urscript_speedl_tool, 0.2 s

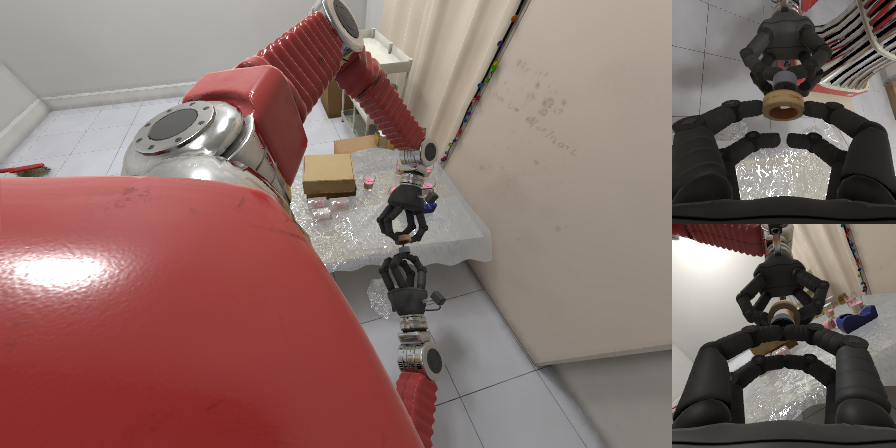R 165 522 284, -5 -15 99, 85 51 12, 0, tips 18 -9 130, 18 8 130, -18 6 129, -18 -6 129. L 164 517 322, -21 64 -74, -89 -44 -12, 36, tips 18 25 131, 18 -27 131, -18 -11 125, -18 11 125. Camera 696, 0 81 59, 100 0 0

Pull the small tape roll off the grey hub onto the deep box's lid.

speedl(in_tool([-0.001, 0.002, -0.015, 0.00, 0.00, 0.00]), a=5) # right
rq_move(255) # right
set_thumb([0.000, 0.000, 0.000]) # right
set_index([0.000, 0.000, 0.000]) # right
set_middle([0.000, 0.000, 0.000]) # right
set_ring([0.000, 0.000, 0.000]) # right
speedl(in_tool([-0.002, 0.002, -0.002, 0.00, 0.00, 0.00]), a=5) # left
rq_move(213) # left
set_thumb([0.000, 0.000, 0.000]) # left
set_index([0.000, 0.000, 0.000]) # left
set_middle([0.000, 0.000, 0.000]) # left
set_ring([0.000, 0.000, 0.000]) # left
